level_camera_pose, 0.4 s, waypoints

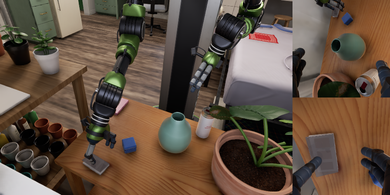R -144 608 449, 0 100 0, 52 0 85, 72, tips 0 -45 145, 12 44 147, -12 44 147. L 199 398 602, -49 71 -51, 21 66 72, 126, tips 0 75 145, 12 -74 147, -12 -74 147. Camera 1265, 2 61 80, 100 -4 0
R464652362500600500552500585072t500500500i500500500m500500500 L550600400451571449521566572126t500500500i500500500m500500500

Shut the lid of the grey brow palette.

R464655362500600500552500585073
